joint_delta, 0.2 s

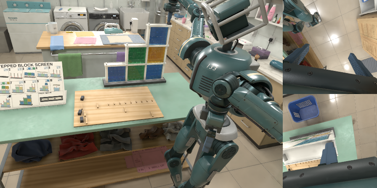R joints 44 130 -49 44 -74 100 16, -2 -782 530, 1 -19 -98, -100 -3 -1, 0. L joints 123 89 -94 144 -65 106 -156, 238 306 371, 0 -1 -100, 57 82 -1, 110. Torso joints 481. Base. Camera 623 739 855, -24 -81 -53, -97 24 7

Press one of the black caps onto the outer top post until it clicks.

R479496513480505511490501 L502501502498502503498500 T499 B500500500
